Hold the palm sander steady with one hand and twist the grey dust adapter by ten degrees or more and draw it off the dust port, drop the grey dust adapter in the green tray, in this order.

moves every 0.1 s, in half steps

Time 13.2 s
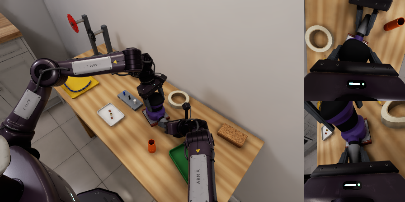C549 R506669362443560556582538543034e519612246 L500655377525594477432500426079e408593365

hold
R497498499
R497498499500500500500
R497498499497500507500
R497498499493500512500
R497498499493500514500
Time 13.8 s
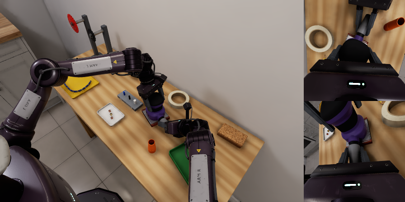C549 R506669362441559555581541542034e519613247 L500655377525594477432500426079e408593365

R497498499493500514500
R498498497493500514500
R500498493493500512500e499504510
R505500485497500507500
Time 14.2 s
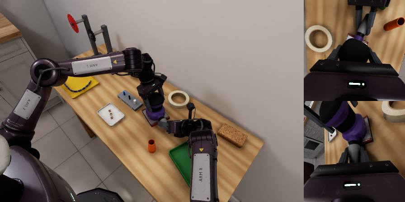C549 R506669361434555552575553539034e519615248 L500655377525594477432500426079e408593365

R510498482
R510498479
R508498478
R506500484
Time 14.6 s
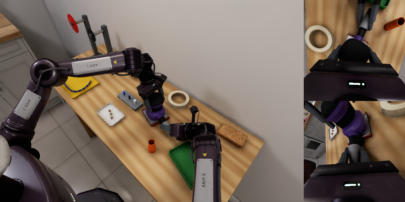C549 R508669356434554552575554539034e520614244 L500655377525594477432500426079e408593364

R503500491
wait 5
R500500500
hold
hold
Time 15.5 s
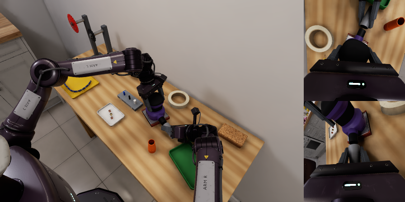C549 R509669355434554552575554539034e520614244 L500655377525594477432500426079e408593364

hold
R503480491501500497500 L498506501500500500525
R512460478503500493500
R523450459510500482500
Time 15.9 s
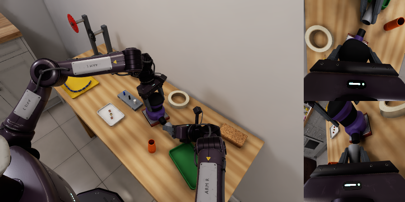C549 R511665353435555553576552540034e519612241 L500655377525594477432500426079e408593365

R532452442513500472500
R538462430516500469500
R541478426516498469500
R542492421517498468500
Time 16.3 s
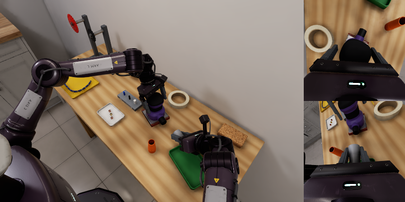C549 R519657339448561560585529544034e515605224 L500656378525594477432500426104e408593365

R541504424516500469500 L494492499
R535518432514500470500 L491474504
R529528446512500474500 L484454512
R520528461506500484500 L471430521
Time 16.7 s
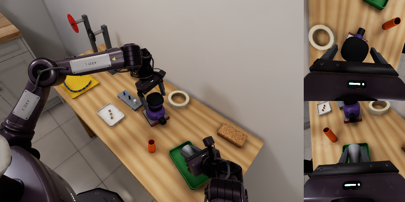C549 R528662323463564567589503546034e510606208 L498649379525594477432500426104e407591363

R511524476502500492500 L460416526
R502514489 L457420525
L459434524
L467452519
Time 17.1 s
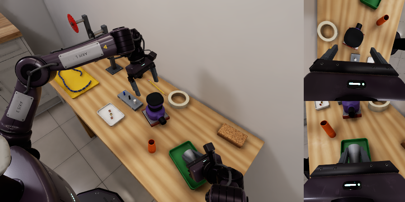C549 R529664321464565567589500546034e510608206 L491634384525594477432500426104e404584357

L474468512
L484484505
L492494503
hold
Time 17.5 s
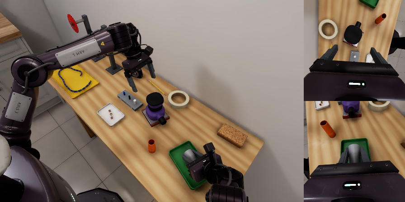C549 R529664321464565567589501546034e510608206 L488629386525594477432500426104e403582355

hold
hold
R497498499
hold
hold
R496498498
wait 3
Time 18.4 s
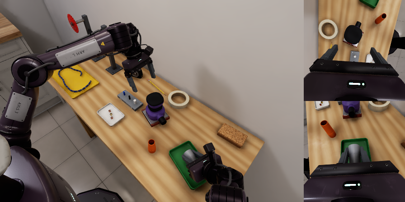C549 R529664321464565567589501546034e510608206 L488629386525594477432500426104e403582355

R498516501502500499500
R498534501
R499538498503500501500
R499528498
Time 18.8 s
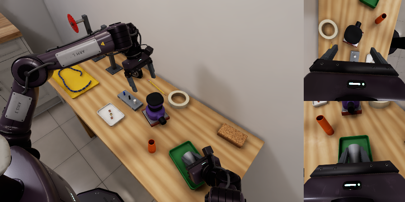C549 R529670321464564568589500546034e511610206 L488629386525594477432500426104e403582355

R497514499
hold
hold
hold
R497498499500500500519
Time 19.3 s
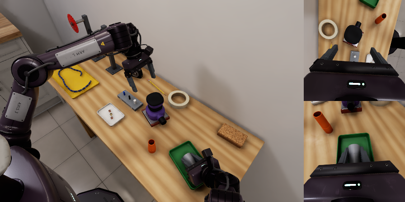C549 R529672321464564568589500546034e511610206 L488629386525594477432500426104e403582355

hold
hold
hold
hold
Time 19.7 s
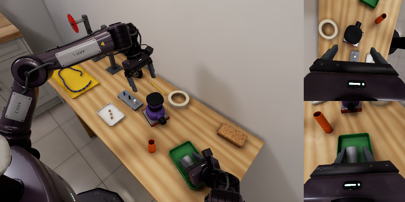C549 R529672321464564568589500546053e511610206 L488629386525594477432500426104e403582355

hold
R499494498
R500484496
R500470493
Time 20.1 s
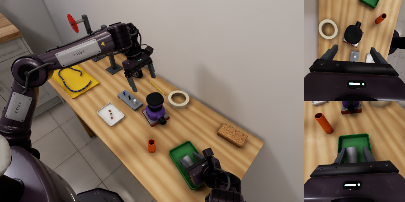C549 R530670320464564568589500546053e511610206 L488629386525594477432500426104e403582355

R501452490
R504436488
R505426485
R504422483
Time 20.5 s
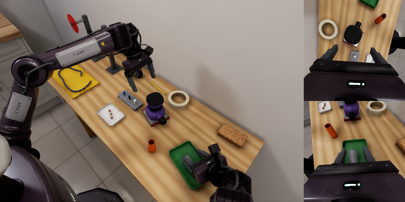C549 R531658318464564569589500546053e508608203 L488629386525594477432500426104e403582355

R505426485
R504436488
R502452492 L497500499
R500468493
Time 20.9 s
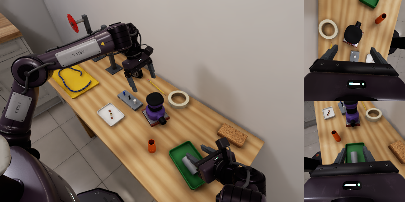C549 R533644315464564568589500546053e506604202 L488629386525594477432500426104e403582355

R498482497
hold
hold
hold
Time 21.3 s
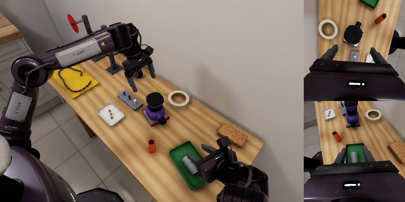C549 R533643315464564568589500546053e505603202 L488629386525594477432500426104e404582355

hold
hold
hold
hold
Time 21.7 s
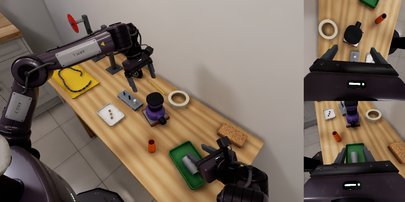C549 R533643315464564568589500546053e505603202 L488629386525594477432500426104e404582355

hold
hold
hold
hold
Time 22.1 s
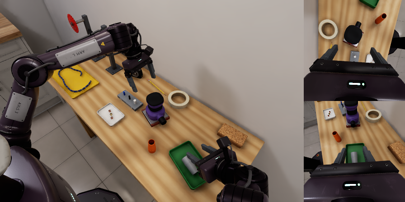C549 R533643315464564568589500546053e505603202 L488629386525594477432500426104e404582355

done
